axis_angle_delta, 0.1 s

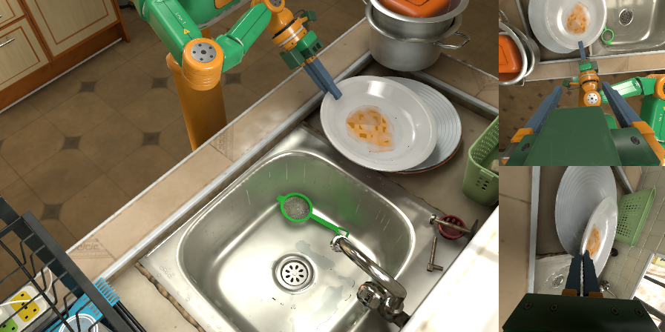R 412 -7 234, 71 10 -70, 69 12 72, 3. L 330 -4 473, 0 0 -100, 0 -100 0, 80. Camera 819 -608 939, -46 39 -80, 71 70 -7

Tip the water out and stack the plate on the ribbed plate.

right position: 0.3 4.5 -1.7; rotation: 0.11 -0.42 0.90 4.4; gripper: 0.0
left position: 0.0 0.0 0.0; rotation: -0.95 -0.31 -0.02 0.2
